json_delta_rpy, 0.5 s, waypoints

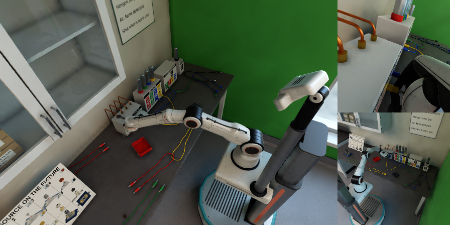R 851 57 872, 33 -10 -94, 0 -99 10, 0, tips 23 61 152, 27 72 156, 9 64 89, -14 61 80, -31 59 72. Base. Camera 72 743 2049, 39 -55 -73, -85 -51 -7

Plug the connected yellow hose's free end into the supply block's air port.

{"arm": {"position": {"x": -12.8, "y": -5.7, "z": 12.9}, "rotation": {"roll": -0.3, "pitch": -0.1, "yaw": 0.5}, "thumb": {"thumb_x": 2.0, "thumb_y": -13.1, "thumb_z": 2.9}, "index": {"index_x": -2.1, "index_y": 13.6, "index_z": 0.5}, "middle": {"middle_x": -1.0, "middle_y": -1.1, "middle_z": 13.5}, "ring": {"ring_x": 0.0, "ring_y": -2.6, "ring_z": 11.1}, "little": {"little_x": 2.0, "little_y": -4.1, "little_z": 8.3}}}
